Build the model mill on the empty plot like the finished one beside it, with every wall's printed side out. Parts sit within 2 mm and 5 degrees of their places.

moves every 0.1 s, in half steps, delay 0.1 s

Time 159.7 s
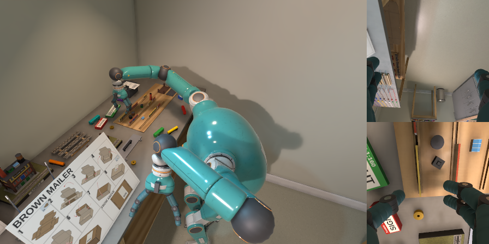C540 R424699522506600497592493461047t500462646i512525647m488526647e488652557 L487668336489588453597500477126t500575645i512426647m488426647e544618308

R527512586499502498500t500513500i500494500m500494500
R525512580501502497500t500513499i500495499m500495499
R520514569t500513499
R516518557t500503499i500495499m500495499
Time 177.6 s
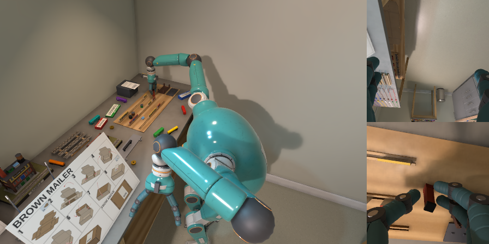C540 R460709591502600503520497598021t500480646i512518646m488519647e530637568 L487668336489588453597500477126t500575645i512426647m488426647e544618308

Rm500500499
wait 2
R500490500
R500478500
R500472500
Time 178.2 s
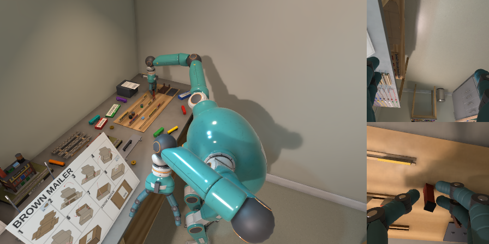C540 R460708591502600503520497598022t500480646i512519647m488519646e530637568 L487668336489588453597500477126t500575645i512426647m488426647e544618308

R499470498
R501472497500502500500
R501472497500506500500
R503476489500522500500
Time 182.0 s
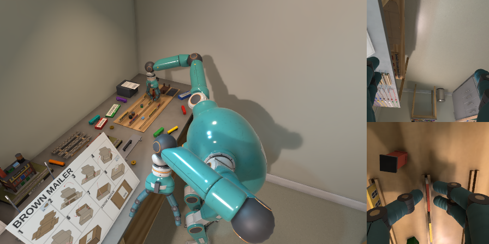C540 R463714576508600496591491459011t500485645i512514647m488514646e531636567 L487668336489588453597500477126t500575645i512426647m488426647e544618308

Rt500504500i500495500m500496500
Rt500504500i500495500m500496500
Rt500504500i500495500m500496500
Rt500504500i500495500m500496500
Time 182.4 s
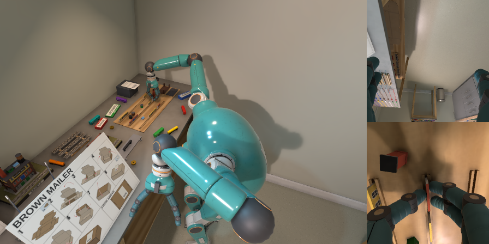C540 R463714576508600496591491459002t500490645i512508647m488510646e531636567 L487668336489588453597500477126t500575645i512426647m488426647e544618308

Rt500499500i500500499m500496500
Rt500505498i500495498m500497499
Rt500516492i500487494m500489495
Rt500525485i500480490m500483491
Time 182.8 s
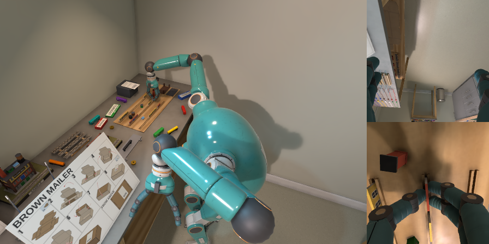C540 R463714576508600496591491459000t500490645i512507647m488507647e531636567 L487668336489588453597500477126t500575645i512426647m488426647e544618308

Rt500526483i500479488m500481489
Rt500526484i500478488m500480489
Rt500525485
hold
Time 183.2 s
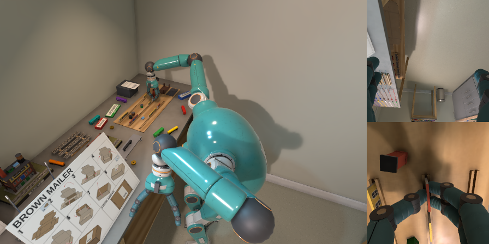C540 R463714576508600496591491459000t500493644i512506646m488507646e531636567 L487668336489588453597500477126t500575645i512426647m488426647e544618308

hold
R500484500
R499466498
R492448486
R484442468500498500500
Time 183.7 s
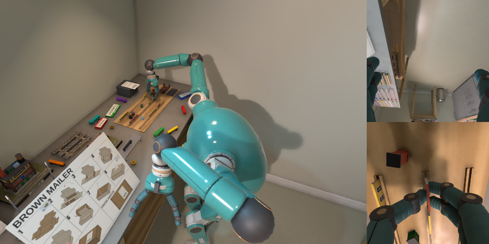C540 R462707575507600496591491459000t500493644i512506646m488507646e532635567 L487668336489588453597500477126t500575645i512426647m488426647e544618308

R467454434500488500500
R451474404500480500500
R442486388500468500500
R442490388499460498500
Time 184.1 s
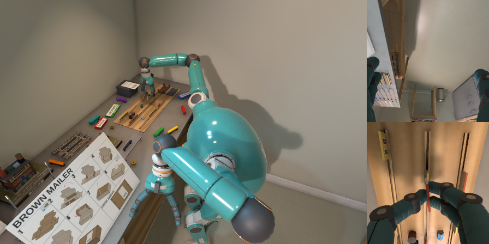C540 R453700556508600497596492473000t500493644i512506646m488507646e524638568 L487668336489588453597500477126t500575645i512426647m488426647e544618308

R442490385499452498500
R442492385499446498500e403540483
R441490384500442500500
R441488386500444500500
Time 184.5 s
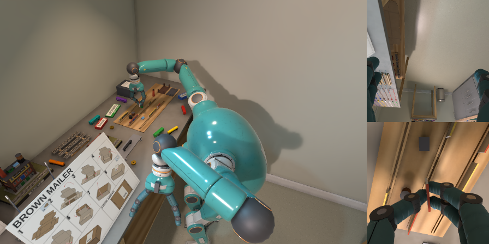C540 R441697531509600501599491513000t500493644i512506646m488507646e503647564 L486668336489588453597500477126t500575645i512426647m488426647e544619308

R442490385499444498500
R443492387499446498500
R443492387500444500500e407504428
R442490385500444500500e415484419
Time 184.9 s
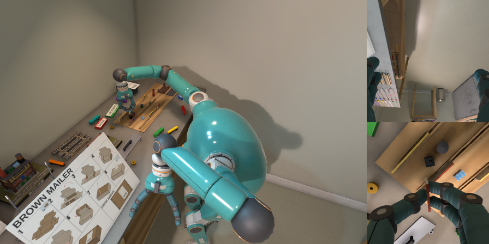C540 R428695506509599505584490553000t500493644i512506646m488507646e480652551 L486668336489587453597500477126t500575645i512426647m488426647e544618308

R442488385500444500500e425470411
R443492387500444500500e434470407
R444488392500448500500e439480399
R447492394500454500500e450478399
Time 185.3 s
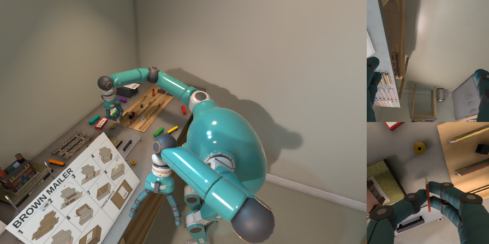C540 R416693481507599509556489582000t500493644i512506646m488507646e465647529 L487668336489587453597500477126t500575645i512426647m488426647e544618308

R453496409498464501500e462482409
R462498425499474503500
R472512447501484502500
R482520469500492500500
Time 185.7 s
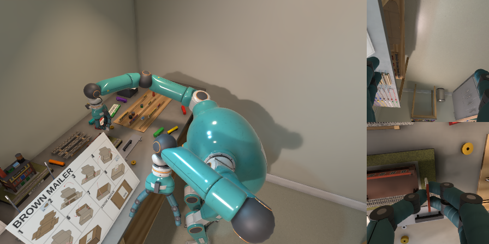C540 R408693465505599510538489592000t500493644i512506646m488507646e458645512 L487668335489588453597500477126t500575645i512426647m488426647e544618308

R492516486
R498506497499500503500
hold
hold
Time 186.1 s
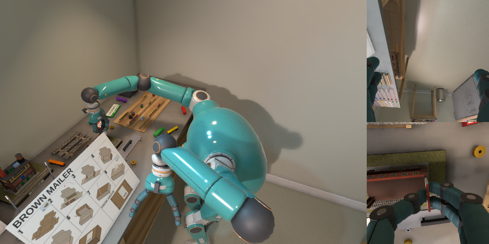C540 R407695463504599510537489592000t500493644i512506646m488507646e457646510 L487668336489588453597500477126t500575645i512426647m488426647e544618308

R500506500
R500512500
R500516500
R500514500
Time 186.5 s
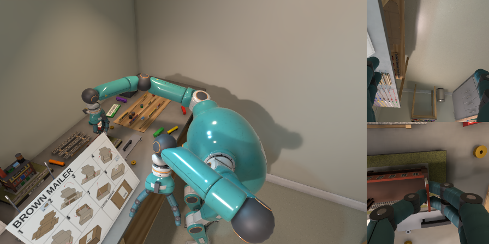C540 R407697463504599510537490592000t500493644i512506646m488507646e457647511 L487668336489588453597500477126t500575645i512426647m488426647e544618308

hold
hold
hold
R500506500
R500514500
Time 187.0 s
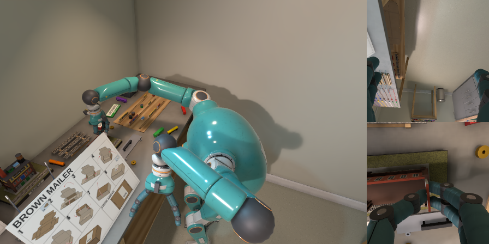C540 R407698463504599510537490592000t500493644i512506646m488507646e457648511 L487668336489588453597500477126t500575645i512426647m488426647e544618308

R500524500
R500526500t500519490i500483492m500484492
R500518500t500507497i500494498m500494498
R500508500t500499500i500501500m500501500
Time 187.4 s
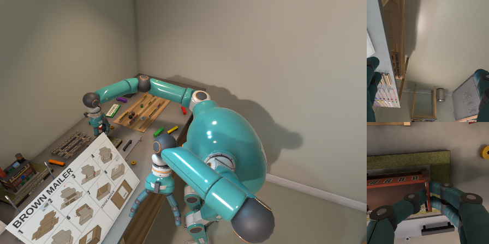C540 R407703463504599510537490592000t500492645i512506646m488507646e457650511 L487668336489588453597500477126t500575645i512426647m488426647e544618308

Rt500498500i500502500m500502500
Rt500497500i500503500m500503500
R500502500t500496500i500504500m500504500
Rt500494500i500507500m500505500
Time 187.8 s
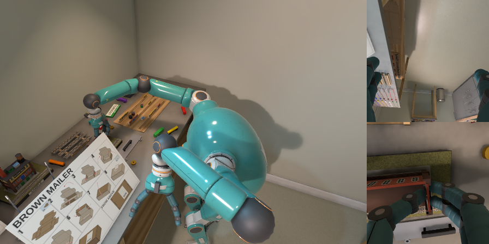C540 R407703463504599510537490592003t500489645i512509647m488510646e457650511 L487668336489588453597500477126t500575645i512426647m488426647e544618308

Rt500496500i500505500
Rm500503500
R500488500
R500472500t500499500
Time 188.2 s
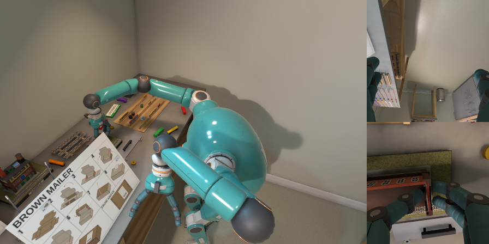C540 R407703463504599510537490592012t500485645i512514647m488514646e457650511 L487668336489588453597500477126t500575645i512426647m488426647e544618308

R510460513500504500500
R525458532500506500500
R545470560500514500500
R561488585500526500500
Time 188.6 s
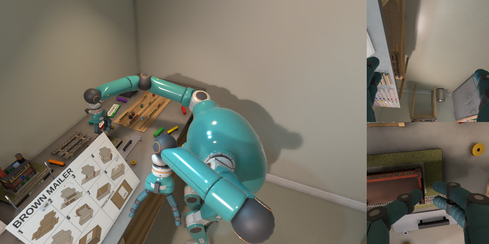C540 R411695467504599510540490591013t500484645i512514647m488514646e460646520 L486668335489588453597500477126t500575645i512426647m488426647e544618308

R572504599499538498500
R574510603499548498500
R575512600500556500500
R575512600500558500500e587488593
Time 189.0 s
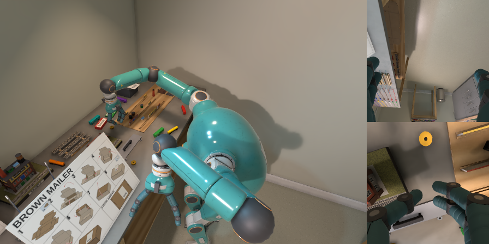C540 R426696489506600508566490575013t500484645i512514647m488514646e475645543 L486668336489588453597500477126t500575645i512426647m488426647e544618308

R575510600499558498500
R573510601499560498500
R572512599500558500500
R573510601500558500500
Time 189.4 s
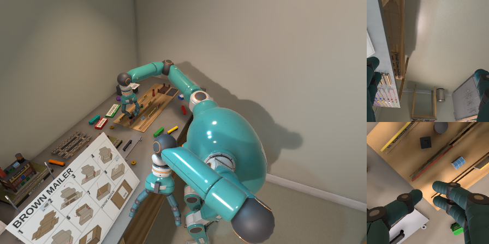C540 R442698511509600504592491539013t500484645i512514647m488514646e497643560 L487668336489588453597500477126t500575645i512426647m488426647e544618308

R576510602500560500500
R574510598500558500500
R573510601500558500500
R571510598500556500500
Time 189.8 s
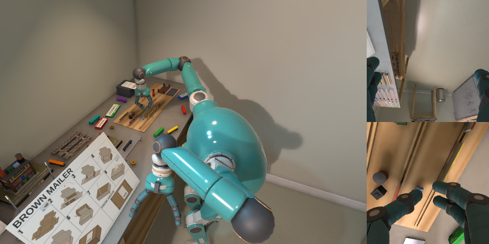C540 R458701533509600499600491495014t500484645i512514647m488514646e523640568 L487668336489588453597500477126t500575645i512426647m488426647e544618308

R564512586500546500500e593492503
R555514573502536499500
R540518555502524499500
R528524537500512500500
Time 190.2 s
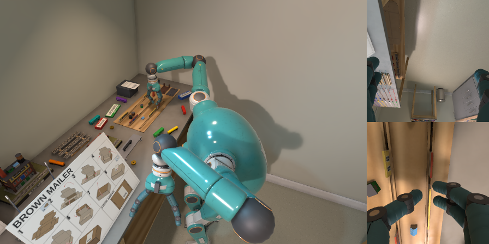C540 R471703551508600497593491463014t500484645i512514647m488514646e541638568 L487668336489588453597500477126t500575645i512426647m488426647e544618308

R514520520500504500500
hold
hold
R500500500
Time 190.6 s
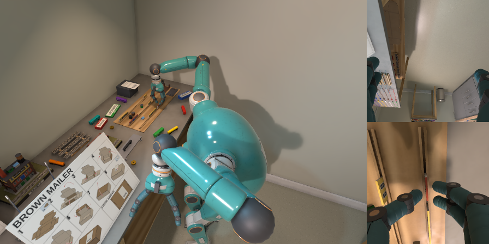C540 R473707555508600496591491460014t500484645i512514647m488514646e543638568 L487668336489588453597500477126t500575645i512426647m488426647e544618308

hold
R500508500500502500500
R500518500
R499526498500502500500
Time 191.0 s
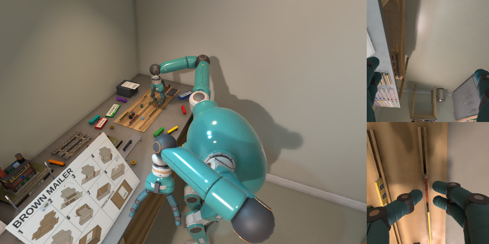C540 R474709555508600496591491459014t500484645i512514647m488514646e543638568 L487668336489588453597500477126t500575645i512426647m488426647e544618308

R497532499
R500524500
R500510500
hold
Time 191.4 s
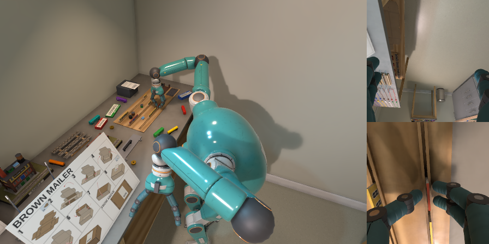C540 R473713555508600496591491459014t500484645i512514647m488514646e541638568 L487668336489588453597500477126t500575645i512426647m488426647e544618308

Rt500501500i500498499m500499500
Rt500504500i500494499m500496500
Ri500495500
Rt500504500i500496500m500495500
Rt500504500i500496500m500495500
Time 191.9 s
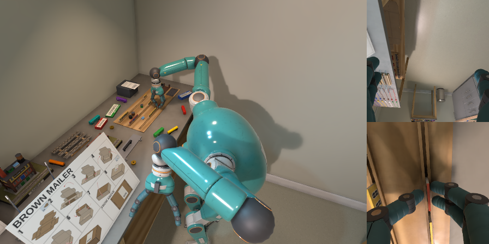C540 R473713555508600496591491459006t500487645i512510646m488511646e541638568 L487668336489588453597500477126t500575645i512426647m488426647e544618308

Rt500504500i500495500m500495500
Rt500504500m500495500
Rt500501499i500499499m500499499
Rt500511494i500491495m500491495
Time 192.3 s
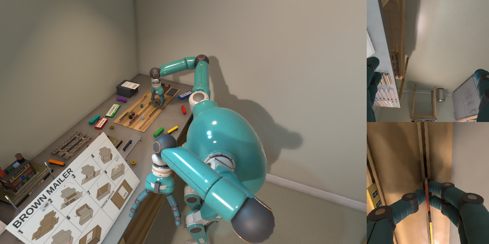C540 R473713555508600496591491459000t500490646i512507647m488508647e541638568 L487668336489588453597500477126t500575645i512426647m488426647e544618308

Rt500521488i500484491m500484491
Rt500525484i500480489m500480489
Rt500524486
hold
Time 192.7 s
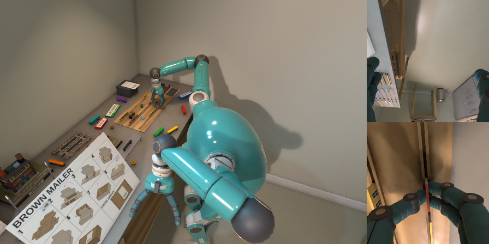C540 R473713555508600496591491459000t500492644i512506646m488506646e541638568 L487668336489588453597500477126t500575645i512426647m488426647e544618308

hold
R500484500
R499466498
R490450487
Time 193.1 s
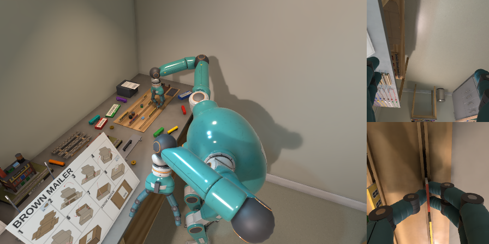C540 R473711555508600496591491459000t500492644i512506646m488506646e542637568 L486668336489588453597500477126t500575645i512426647m488426647e544618308

R481444470500504500500
R458456438500510500500
R441476412500516500500
R431488399499524498500
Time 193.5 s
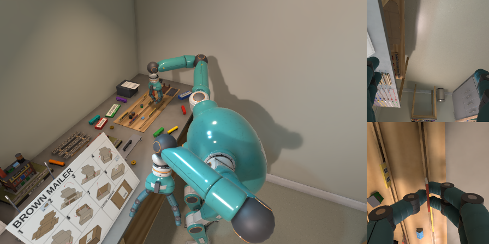C540 R467701545507600496589492454000t500492644i512506646m488506646e532638568 L487668336489588453597500477126t500575645i512426647m488426647e544618308

R430490397499532498500
R430490397500540500500
R430488397500546500500
R430490397498548501500e394508463
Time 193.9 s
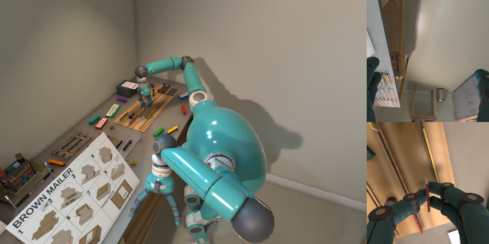C540 R452698522507600494574491433000t500492644i512506646m488506646e508642565 L487668336489588453597500477126t500575645i512426647m488426647e544618308

R430490397501548502500
R432488396501548502500
R432490396498550501500
R430490397498550501500
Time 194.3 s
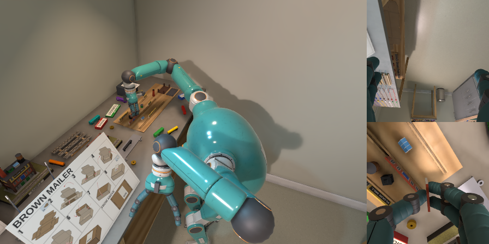C540 R437696499505600493546491411000t500492644i512506646m488506646e486643554 L487668336489588453597500477126t500575645i512426647m488426647e544618308

R430490397498548501500
R432490396500548500500e425492416
R432490396501550502500
R430490397499548503500
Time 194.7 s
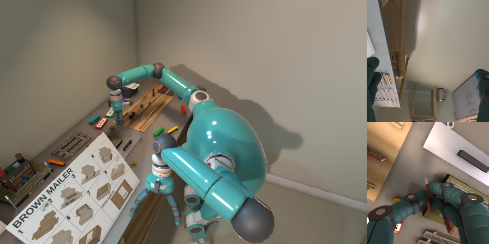C540 R422694476502600491511491401000t500492644i512506646m488506646e469642535 L487668336489587453597500477126t500575645i512426647m488426647e544618308

R430492397498546501500
R432494400498544501500
R436494403499538503500
R446498416501530502500
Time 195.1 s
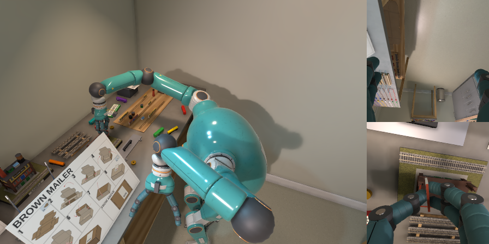C540 R407692453499600491477491403000t500492644i512506646m488506646e458642511 L487668336489587453597500477126t500575645i512426647m488426647e544618308

R456504433501520502500
R467514454499512503500
R480520472
R490514487498502501500
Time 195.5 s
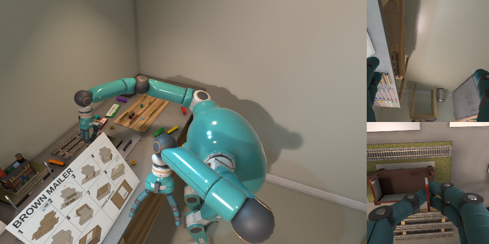C540 R399694440497600492464491407000t500492644i512506646m488506646e455644495 L487668335489588453597500477126t500575645i512426647m488426647e544618308

hold
R500500500
hold
R500502500
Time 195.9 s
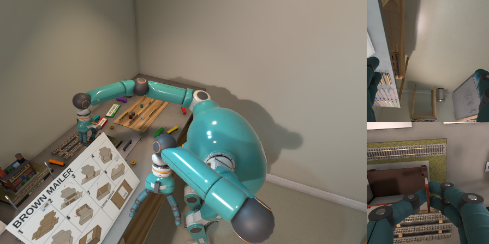C540 R398695439497600491463490407000t500492644i512506646m488506646e455645495 L487668336489588453597500477126t500575645i512426647m488426647e544618308

R501508502
R503514501502500499500
R501514502
R500512500
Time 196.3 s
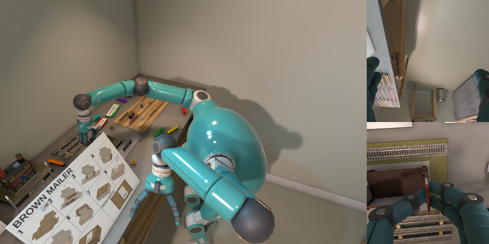C540 R399697439497600491463491407000t500492644i512506646m488506646e455646495 L487668336489588453597500477126t500575645i512426647m488426647e544618308

R500508500
hold
hold
hold
R500508500
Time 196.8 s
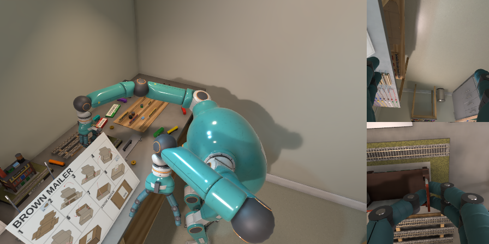C540 R399698439497600492463491407000t500492644i512506646m488506646e455646495 L487668336489588453597500477126t500575645i512426647m488426647e544618308

R499516498
R499522498
R500524500t500517491i500485492m500485493
R500518500t500506498i500495498m500495498
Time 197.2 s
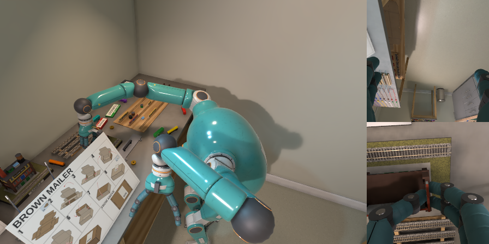C540 R398703439497600492464491407000t500492644i512506646m488507646e455648496 L487668336489588453597500477126t500575645i512426647m488426647e544618308

R500508500t500499500i500501500m500501500
Rt500498500i500502500m500502500
Rt500497500i500503500m500503500
Rt500497500i500504500m500504500
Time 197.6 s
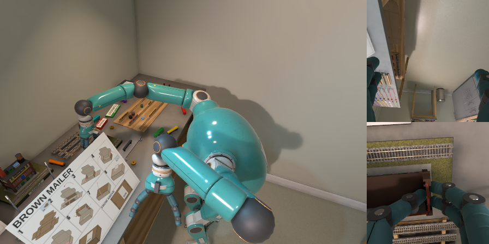C540 R399704439497600492463491407002t500490644i512509646m488509646e455649496 L487668336489588453597500477126t500575645i512426647m488426647e544618308

Rt500497500i500503500
R500500500i500504500m500504500
R500498500t500498500i500503500
R500484500t500498501i500503501
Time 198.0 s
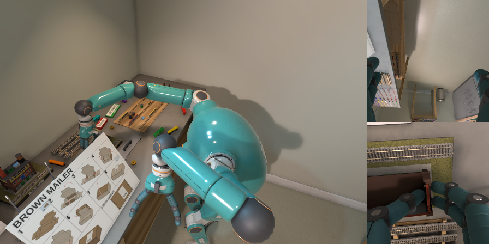C540 R399704439497600492463491407009t500487644i512513646m488513646e455649496 L487668336489588453597500477126t500575645i512426647m488426647e544618308

R502468503500498500500t500498501m500502501
R512460521502494499500t500498501
R524460546502488499500i500501500
R539472577500474500500
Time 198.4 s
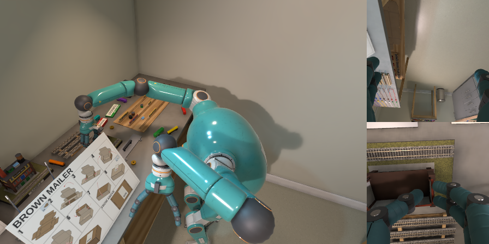C540 R401696444498600492468492406013t500485645i512514647m488515647e456645501 L487668335489588453597500477126t500575645i512426647m488426647e544618308

R550490598500458500500
R556500608499442498500
R557502610499432498500
R557506610500428500500
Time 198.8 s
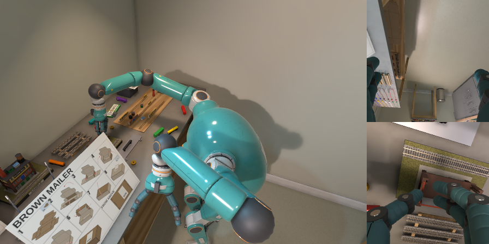C540 R412695466501600491508491401013t500484645i512515647m488515647e463644526 L486668336489588453597500477126t500575645i512426647m488426647e544618308

R557512610502428499500e557502594
R555516607501428497500e560500583
R555518607501428497500
R554520605500428500500
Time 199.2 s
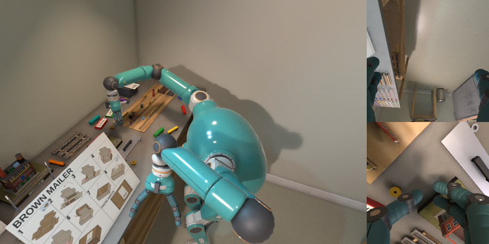C540 R425698490505600493558492419013t500484645i512515647m488515647e477645546 L487668336489588453597500477126t500575645i512426647m488426647e544618308

R554520600500430500500
R546520586501438497500
R538522572501450497500
R527526552500468500500
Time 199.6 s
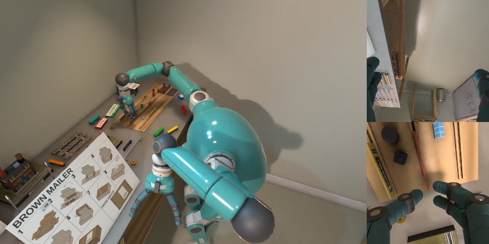C540 R435703510508600496588491453013t500484645i512515647m488515647e491646558 L487668336489588453597500477126t500575645i512426647m488426647e544618308

R517526534500482500500
R507516517
hold
hold
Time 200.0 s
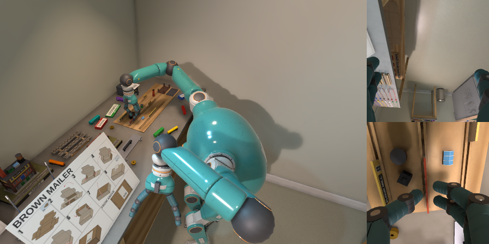C540 R437706514508600496591491460013t500484645i512515647m488515647e494647560 L487668336489588453597500477126t500575645i512426647m488426647e544618308

R500500500
R500502500
R499512498
R499524498
R499532498
